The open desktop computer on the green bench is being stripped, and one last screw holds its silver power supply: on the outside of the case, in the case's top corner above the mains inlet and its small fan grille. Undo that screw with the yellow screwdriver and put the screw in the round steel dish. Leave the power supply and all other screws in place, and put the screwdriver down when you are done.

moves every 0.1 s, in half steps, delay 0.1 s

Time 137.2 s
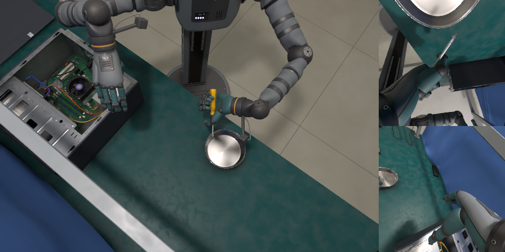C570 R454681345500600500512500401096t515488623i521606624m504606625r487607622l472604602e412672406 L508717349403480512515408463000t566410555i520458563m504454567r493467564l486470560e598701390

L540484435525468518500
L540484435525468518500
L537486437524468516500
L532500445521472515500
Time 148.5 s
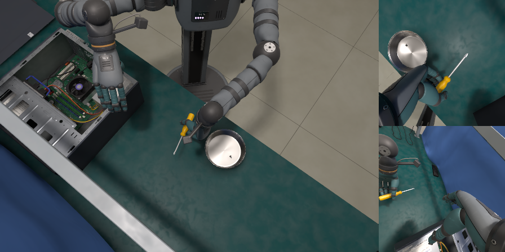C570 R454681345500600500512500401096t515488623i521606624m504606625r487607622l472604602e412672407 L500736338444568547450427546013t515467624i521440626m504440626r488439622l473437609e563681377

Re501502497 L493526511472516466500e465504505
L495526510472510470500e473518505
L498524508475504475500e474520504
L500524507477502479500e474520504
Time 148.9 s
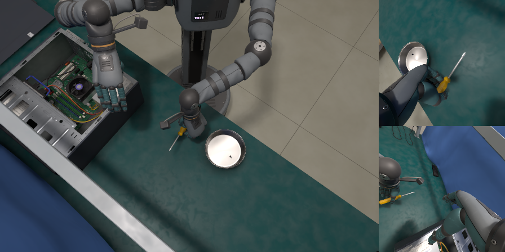C570 R454681345500600500512500401096t515488623i521606624m504606625r487607622l472604602e412672406 L499743339468588535441453566013t515467624i521440626m504439626r488439622l473437609e556680377

L500524507476502480500m501501499e477520505
L499522506478500483500e478526506
L499524506483500484500e475528509
L499526506488500488500e477526509
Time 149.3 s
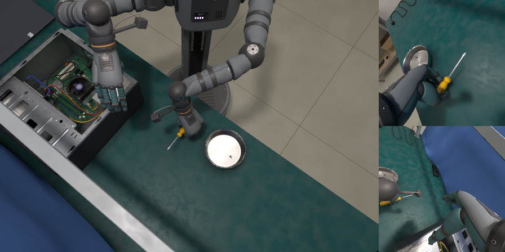C570 R454681345500600500512500401096t515488623i521606624m504606625r487607622l472604602e412672406 L499749339482596519436474572013t515467624i521440626m505439625r488439622l473437609e552685378

L502524503t501499501e485526507
L504518502e494522506
Lm499501500
L502500503
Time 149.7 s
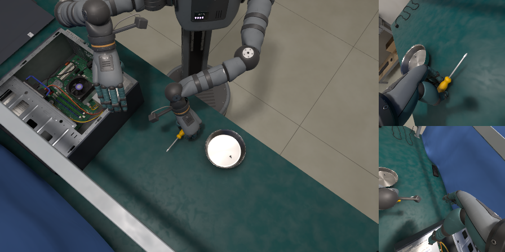C570 R454681345500600500512500401096t515488623i521606624m504606625r487607622l472604602e412672406 L499754339486598516435479573013t515467625i521440626m505440625r488439622l473437609e550690380

Li500499500
hold
Lt500503499i500495499m500496500r500496500l500496500
Lt500510499i500491500m501489500r500490500l500491500
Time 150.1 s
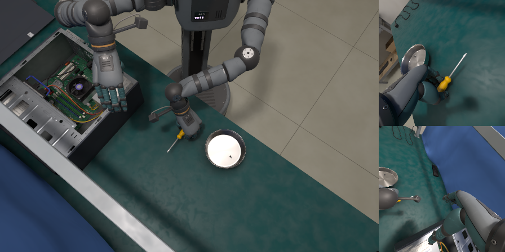C570 R454681345500600500512500401096t515488623i521606624m504606625r487607622l472604602e412672406 L499754339486598516435479573013t515467625i521439626m504440625r488439622l473437609e550690380

Lt499516500i500486500m501483500l500488500
Lt500516500i500485500m500484500r500488500l500487500
Lt500511500i500487500m500490500r500489500l500491500
Li500490500l500493500
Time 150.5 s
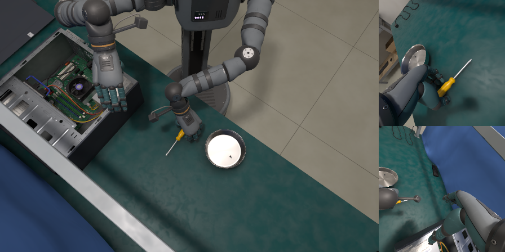C570 R454681345500600500512500401096t515488623i521606624m504606625r487607622l472604602e412672406 L499753339486598516435479573043t515482625i521426625m504423625r488427622l472423609e550690380

Li500492500m500497500
Li500493500m500497500
Li500493500
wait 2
Li500495501m500500501
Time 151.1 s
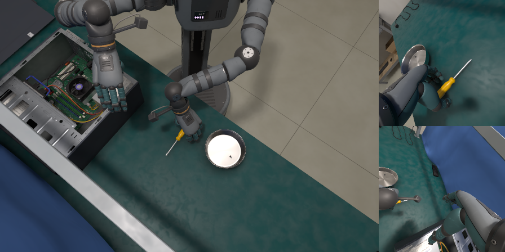C570 R454681345500600500512500401096t515488623i521606624m504606625r487607622l472604602e412672406 L499753339486598516435479573052t515486624i521420625m504419625r488421622l472418609e550690380

hold
Li500496501
L504504502500500500500m499500500
Lm499501500
L504494502
L504472502
L503448505i500501500m501500500
